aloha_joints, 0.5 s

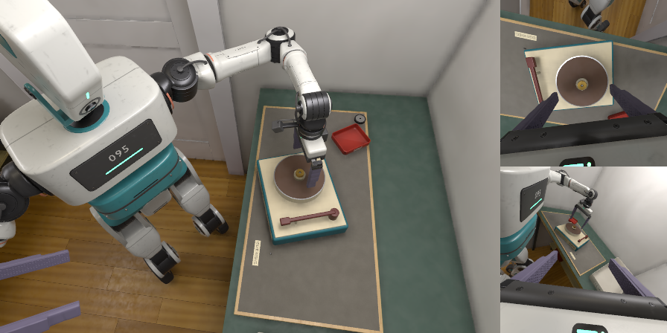R joints 29 59 24 126 -54 92 -40, 326 -211 409, 25 85 -46, 92 -7 38, 128. L joints 68 78 -58 114 -90 102 -86, 381 390 172, 0 0 -100, -86 52 0, 128. Torso joints 366. Base. Camera 642 -14 963, -40 31 -86, 68 73 -6
[1.184, 1.364, -1.005, 1.992, -1.567, 1.774, -1.509, 1.00, 0.514, 1.025, 0.423, 2.191, -0.946, 1.610, -0.702, 1.00, 0.366, 0.000, 0.000, 0.000]

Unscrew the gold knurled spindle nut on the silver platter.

[1.122, 1.366, -1.015, 2.012, -1.603, 1.714, -2.288, 0.38, 0.514, 1.025, 0.422, 2.191, -0.946, 1.610, -0.702, 1.00, 0.366, 0.000, 0.000, 0.000]
